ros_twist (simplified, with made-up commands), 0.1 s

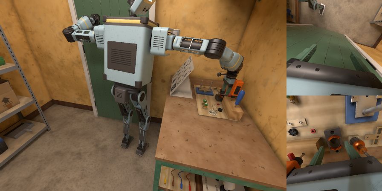R 184 -747 91, 0 1 -100, 95 32 0, 66. L 191 515 368, 1 0 -100, -26 96 0, 110. Base. Camera -931 -560 602, 77 37 -52, 45 -90 1

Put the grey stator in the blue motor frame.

right_twist: {linear: {x: -0.003, y: -0.001, z: -0.061}, angular: {x: 0.00, y: 0.00, z: 0.00}}
right_gripper: {position: 0.066}
left_twist: {linear: {x: 0.000, y: 0.000, z: 0.000}, angular: {x: 0.00, y: 0.00, z: 0.00}}
left_gripper: {position: 0.110}
cmd_vel: {linear: {x: 0.000, y: 0.000}, angular: {z: 0.00}}
